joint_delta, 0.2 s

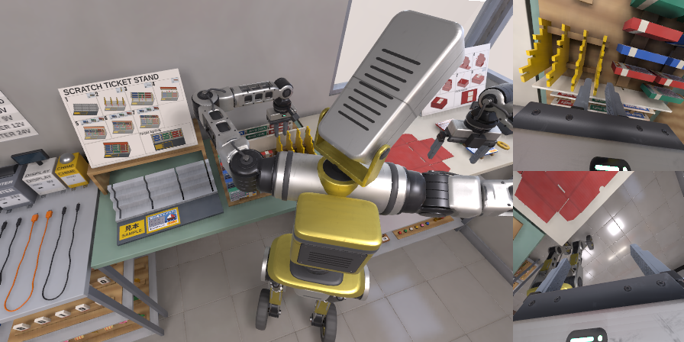R joints 25 104 -5 125 -67 99 -147, 286 -373 277, 0 0 -100, 0 -100 0, 110. L joints 98 43 -99 101 95 -86 86, 454 184 157, 0 0 -100, -49 87 0, 26. Torso joints 455. Base. Camera -371 97 852, 64 16 -75, 20 -98 -3

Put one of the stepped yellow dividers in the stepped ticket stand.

R497500503500500500500500 L479499493499482518501500 B500500500
